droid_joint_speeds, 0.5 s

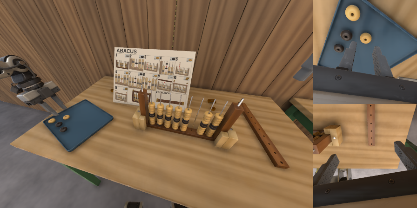R joints 145 70 -116 93 -70 115 -157, 370 -410 287, 0 0 -100, 0 -100 0, 110. L joints 101 65 -110 64 -68 87 -106, 465 463 60, -6 -24 -97, 97 -22 -1, 33. Torso joints 319. Base. Head 1 41. Camera 125 2 400, 76 1 -66, 2 -100 0

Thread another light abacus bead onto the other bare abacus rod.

[0.00, 0.00, 0.00, 0.01, 0.00, 0.00, 0.00, 0.00, 0.01, -0.01, -0.11, 0.03, 0.04, -0.11, -0.01, 0.70, 0.002, 0.000, 0.000, 0.000, 0.00, 0.00]
